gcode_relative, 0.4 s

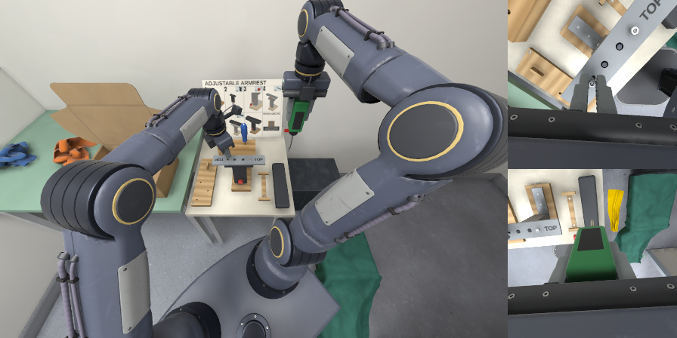R 311 -419 367, 0 0 -100, -60 -80 0, 42. L 436 -224 215, -1 -16 -99, -100 5 0, 10. Base. Camera 32 -47 697, 48 -36 -80, -60 -80 0

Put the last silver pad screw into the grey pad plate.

T1 G91 G1 X0.0 Y0.0 Z0.0 A0.0 B0.0 C0.0 S31.1
T2 G91 G1 X-1.1 Y-0.5 Z-2.0 A0.4 B0.1 C0.0 S0.0
